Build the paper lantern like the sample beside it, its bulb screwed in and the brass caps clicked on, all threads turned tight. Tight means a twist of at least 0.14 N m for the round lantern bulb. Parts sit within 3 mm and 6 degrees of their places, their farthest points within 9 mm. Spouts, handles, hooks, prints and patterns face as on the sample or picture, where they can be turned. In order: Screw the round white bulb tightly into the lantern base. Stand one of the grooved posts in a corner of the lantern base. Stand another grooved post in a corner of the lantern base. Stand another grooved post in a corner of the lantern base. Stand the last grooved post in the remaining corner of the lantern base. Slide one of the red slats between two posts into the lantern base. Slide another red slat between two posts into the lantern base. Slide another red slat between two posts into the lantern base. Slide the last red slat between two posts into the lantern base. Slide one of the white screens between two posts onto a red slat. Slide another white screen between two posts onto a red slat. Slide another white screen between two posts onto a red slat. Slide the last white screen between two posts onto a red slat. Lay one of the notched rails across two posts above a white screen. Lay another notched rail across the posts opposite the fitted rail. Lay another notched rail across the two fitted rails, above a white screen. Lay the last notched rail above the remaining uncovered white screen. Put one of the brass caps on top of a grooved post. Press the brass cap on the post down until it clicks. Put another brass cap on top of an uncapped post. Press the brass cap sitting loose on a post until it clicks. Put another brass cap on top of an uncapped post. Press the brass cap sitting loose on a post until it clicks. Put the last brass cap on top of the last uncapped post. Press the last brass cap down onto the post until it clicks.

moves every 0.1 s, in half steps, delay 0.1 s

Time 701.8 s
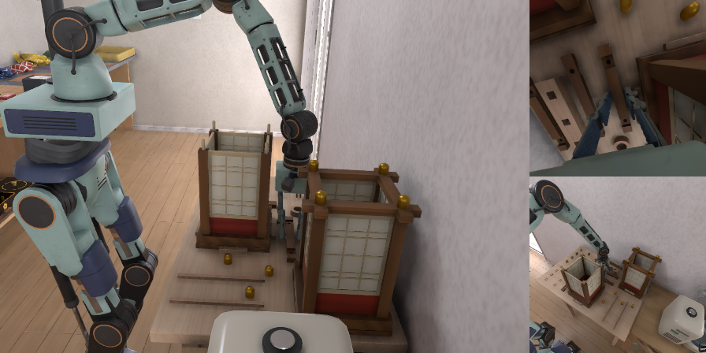C524 R523643481500600500400500503032e480502510

hold
R500498500500502500477
R500500500
hold
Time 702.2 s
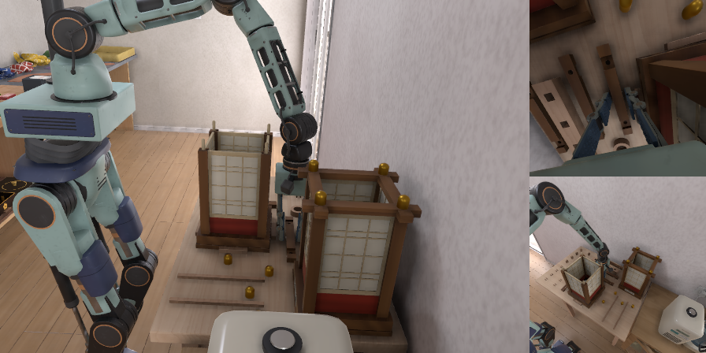C524 R523643481500600500400500503032e480503510

hold
hold
hold
hold
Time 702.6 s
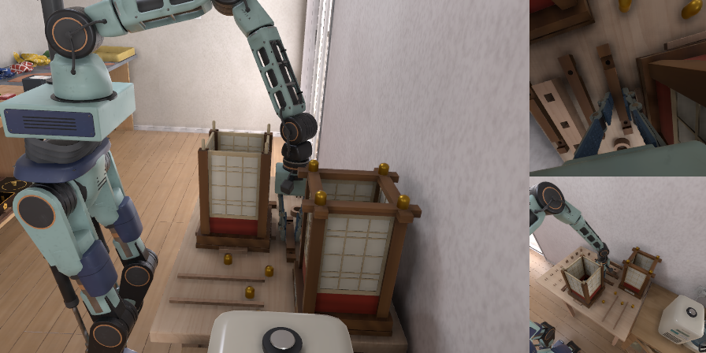C524 R523643481500600500400500503022e480503510

hold
hold
hold
R500472500
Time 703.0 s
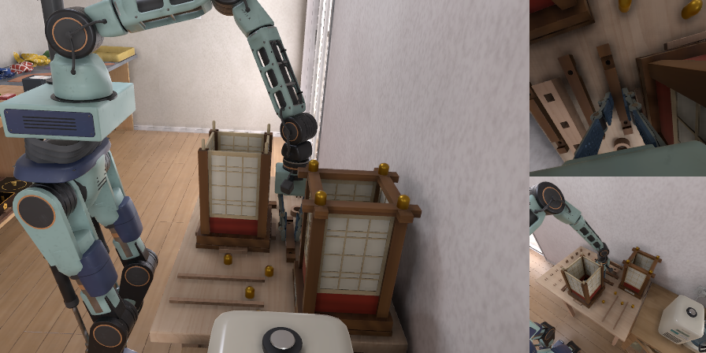C524 R523643481500600500400500503021e480503510

R500442500
R500410500e474438522
R500388500
R501376502
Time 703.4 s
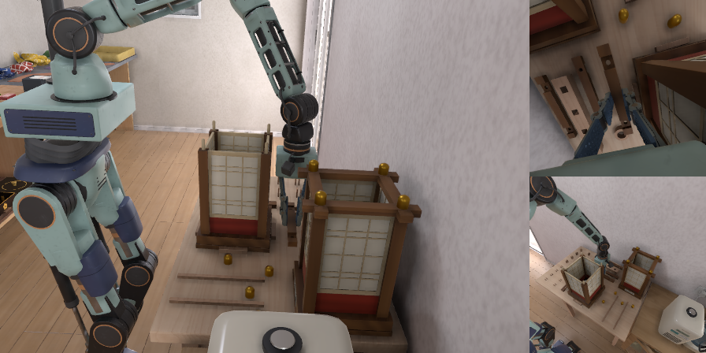C524 R524625481501600500400501503021e474489514

R500378500
R500376500
R498376501
R494376501
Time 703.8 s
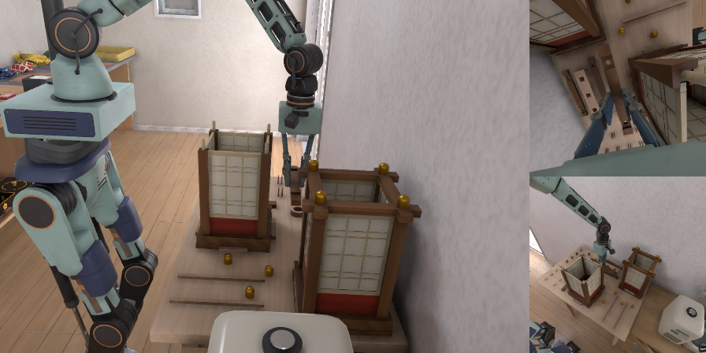C524 R523598481501600500400501503021e463473517

R487378505
R474384511503500501500
R459392517
R441424523505502501500
